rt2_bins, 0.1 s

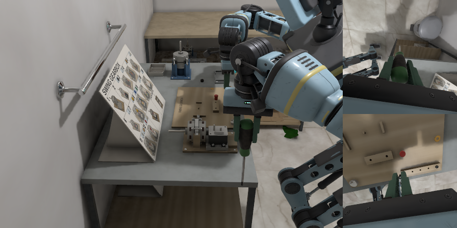R 409 -243 86, 0 0 -100, -7 -100 0, 8. L 441 349 236, -1 0 -100, 98 -19 -1, 31. Base. Camera 596 1053 721, 3 -86 -51, -100 -1 -3

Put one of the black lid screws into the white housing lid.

0 133 145 130 128 129 129 255 128 128 128 128 128 128 255 128 128 128
